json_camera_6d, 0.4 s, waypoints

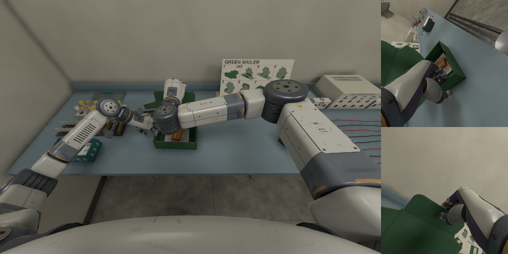R -73 -149 577, 3 -12 99, 3 -99 -12, 2, tips 15 36 125, 21 54 127, 4 53 125, -12 55 121, -27 55 109. L -202 31 666, 3 47 88, -100 -2 4, 33, tips 15 -23 124, 21 -70 125, 4 -71 125, -13 -72 121, -27 -73 109. Base. Head 0 52. Camera 633, 0 -62 -79
{"right": {"position": [-0.073, -0.149, 0.577], "rotation": [-0.999, -0.031, 0.027, 0.028, -0.992, -0.120], "gripper": 0.002, "thumb": [0.015, 0.036, 0.125], "index": [0.021, 0.054, 0.127], "middle": [0.004, 0.053, 0.125], "ring": [-0.012, 0.055, 0.121], "little": [-0.027, 0.055, 0.109]}, "left": {"position": [-0.202, 0.031, 0.666], "rotation": [-0.033, 0.885, -0.464, -0.999, -0.015, 0.043], "gripper": 0.033, "thumb": [0.015, -0.023, 0.124], "index": [0.021, -0.070, 0.125], "middle": [0.004, -0.071, 0.125], "ring": [-0.013, -0.072, 0.121], "little": [-0.027, -0.073, 0.109]}, "base": [0.000, 0.000, 0.000], "head": [-0.001, 0.906]}

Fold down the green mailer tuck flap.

{"right": {"position": [-0.074, -0.142, 0.587], "rotation": [-0.999, -0.033, 0.026, 0.024, -0.956, -0.291], "gripper": 0.000, "thumb": [0.018, 0.063, 0.114], "index": [0.020, 0.037, 0.120], "middle": [0.004, 0.049, 0.123], "ring": [-0.012, 0.053, 0.120], "little": [-0.027, 0.054, 0.109]}, "left": {"position": [-0.204, 0.039, 0.676], "rotation": [-0.040, 0.881, -0.472, -0.999, -0.031, 0.026], "gripper": 0.036, "thumb": [0.015, -0.023, 0.124], "index": [0.023, -0.078, 0.126], "middle": [0.004, -0.072, 0.125], "ring": [-0.013, -0.071, 0.121], "little": [-0.027, -0.074, 0.109]}, "base": [0.000, 0.000, 0.000], "head": [-0.003, 0.907]}
